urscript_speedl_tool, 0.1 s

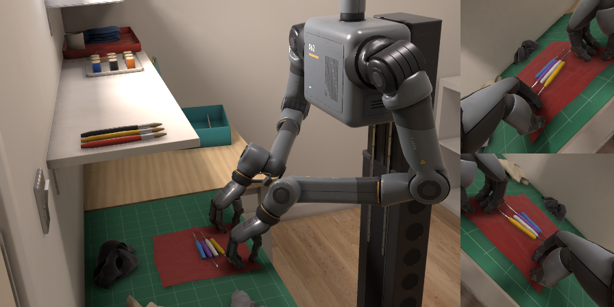R -49 785 1348, 2 100 2, -91 2 -41, 14, tips 17 34 122, 25 65 124, 6 65 124, -14 62 121. L -4 785 1176, -1 100 1, 100 0 9, 16, tips 17 -32 123, 25 -64 124, 6 -64 124, -14 -61 121. Base. Camera 1581, -2 38 93, 100 6 0

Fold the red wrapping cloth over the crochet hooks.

speedl(in_tool([0.000, 0.000, 0.000, 0.00, 0.00, 0.00]), a=5) # right
rq_move(255) # right
set_thumb([0.000, 0.000, 0.000]) # right
set_index([0.000, 0.000, 0.000]) # right
set_middle([0.000, 0.000, 0.000]) # right
set_ring([0.000, 0.000, 0.000]) # right
speedl(in_tool([0.000, 0.000, 0.000, 0.00, 0.00, 0.00]), a=5) # left
rq_move(252) # left
set_thumb([-0.001, -0.022, -0.011]) # left
set_index([-0.005, 0.014, -0.007]) # left
set_middle([0.000, 0.011, -0.003]) # left
set_ring([0.000, 0.000, 0.000]) # left
set_base([0.000, 0.000, 0.00])
